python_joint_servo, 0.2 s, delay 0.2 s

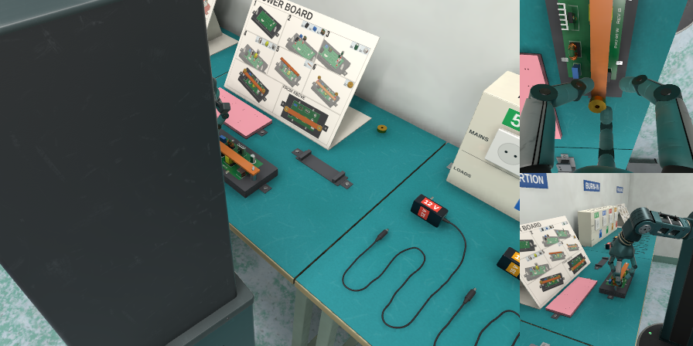R joints 44 13 88 -36 -84 -116, 325 -322 73, 0 0 -100, 34 94 0, 42, tips 0 -27 152, 24 14 152, -29 17 153. Torso joints 828. Base. Camera -426 51 754, 57 -41 -71, -60 -80 -2
arm.servo_j([0.766, 0.227, 1.536, -0.627, -1.463, -2.019])
arm.gripper.move(0.042)
arm.move_thumb(0.000, -0.027, 0.152)
arm.move_index(0.024, 0.014, 0.152)
arm.move_middle(-0.029, 0.017, 0.153)
torso.move(0.828)
base.move(0.000, 0.000, 0.000)

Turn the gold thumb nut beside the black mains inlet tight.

arm.servo_j([0.758, 0.337, 1.375, -0.645, -1.424, -1.976])
arm.gripper.move(0.040)
arm.move_thumb(0.000, -0.028, 0.152)
arm.move_middle(-0.023, 0.013, 0.152)
base.move(0.000, 0.000, -0.001)
